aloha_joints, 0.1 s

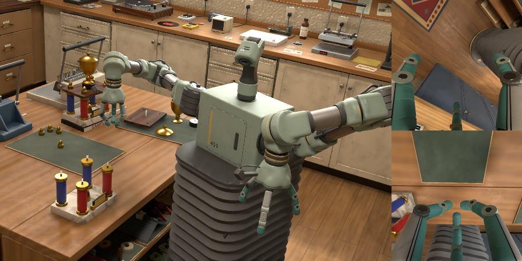R joints 102 114 -81 129 -133 138 -27, 183 -518 186, 0 1 -100, -98 18 0, 19, tips 0 -18 146, 14 8 146, -15 9 146. L joints -3 130 12 122 -78 90 -84, 326 363 302, 0 0 -100, 0 -100 0, 142, tips 0 82 147, 71 -41 147, -71 -41 147. Torso joints 306. Base. Camera 1268 1001 1019, -65 -64 -41, -73 68 9
[-0.047, 2.273, 0.211, 2.131, -1.358, 1.575, -1.470, 1.00, 0.000, 0.082, 0.147, 0.071, -0.041, 0.147, -0.071, -0.041, 0.147, 1.774, 1.989, -1.407, 2.247, -2.326, 2.416, -0.466, 0.13, 0.000, -0.018, 0.146, 0.014, 0.008, 0.146, -0.015, 0.009, 0.146, 0.306, 0.000, 0.000, 0.000]

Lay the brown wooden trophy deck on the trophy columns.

[-0.050, 2.274, 0.212, 2.130, -1.358, 1.573, -1.468, 1.00, 0.000, 0.082, 0.147, 0.071, -0.041, 0.147, -0.071, -0.041, 0.147, 1.684, 2.213, -1.371, 2.167, -2.327, 2.338, -0.496, 0.16, 0.000, -0.019, 0.147, 0.017, 0.010, 0.147, -0.017, 0.010, 0.147, 0.306, 0.000, 0.000, 0.000]
